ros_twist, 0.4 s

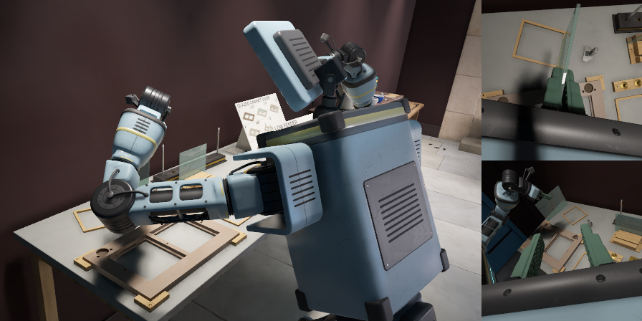R 397 -191 519, 45 82 -35, 85 -52 -13, 50. L 564 311 291, 58 -5 -81, -9 -100 0, 4. Base. Camera -449 829 707, 68 -64 -37, -66 -75 8

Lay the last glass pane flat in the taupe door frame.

right_twist: {linear: {x: 0.000, y: 0.000, z: 0.000}, angular: {x: 0.00, y: 0.00, z: 0.00}}
right_gripper: {position: 0.050}
left_twist: {linear: {x: 0.000, y: 0.000, z: 0.000}, angular: {x: 0.00, y: 0.00, z: 0.00}}
left_gripper: {position: 0.000}
cmd_vel: {linear: {x: 0.029, y: 0.088}, angular: {z: 0.591}}
